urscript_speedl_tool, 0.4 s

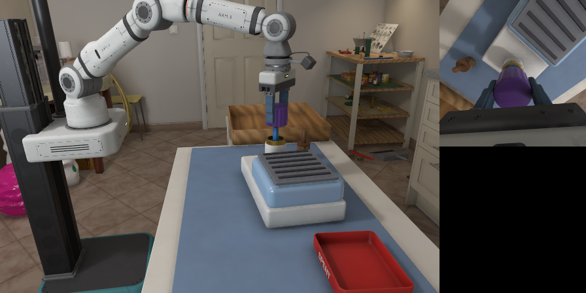R 144 254 863, 0 100 0, -62 0 -78, 57. Base. Camera 444, -1 37 93, 100 4 0

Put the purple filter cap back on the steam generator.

speedl(in_tool([0.001, 0.001, 0.014, 0.00, 0.00, 0.00]), a=5)
rq_move(154)
set_base([0.000, 0.000, 0.000])
